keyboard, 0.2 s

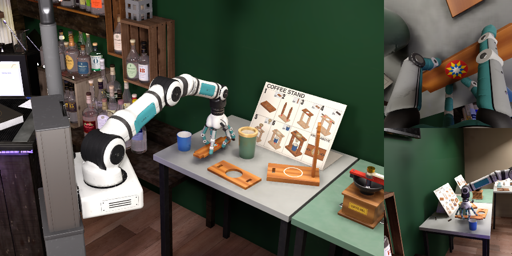R 122 1064 2055, 0 100 0, -82 0 57, 56, tips 0 -36 146, 97 -31 142, 21 32 145, -18 29 146, -96 -32 142. Base. Camera 1110, 0 43 90, 100 -1 0

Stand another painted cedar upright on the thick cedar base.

> d1 r47 s6 k1 e3 l2 x15 ring -1 -1 -1 little 2 1 1
